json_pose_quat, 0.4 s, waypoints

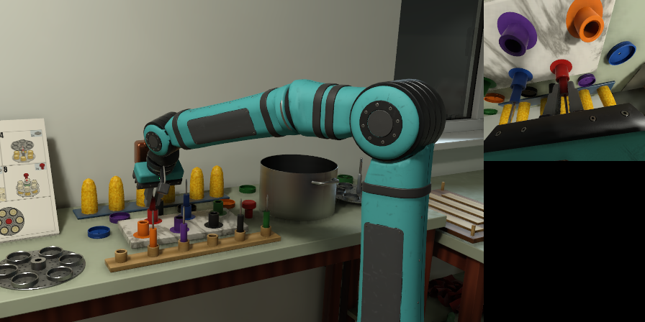R 706 171 75, 50 -3 -86, 5 100 0, 15. Camera -492 639 505, 83 -50 -24, -51 -86 3
{"arm": {"position": [0.706, 0.171, 0.075], "rotation": [0.261, 0.025, 0.965, -0.007], "gripper": 0.015}}

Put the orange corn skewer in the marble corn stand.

{"arm": {"position": [0.703, 0.171, 0.078], "rotation": [0.260, 0.025, 0.965, -0.007], "gripper": 0.031}}
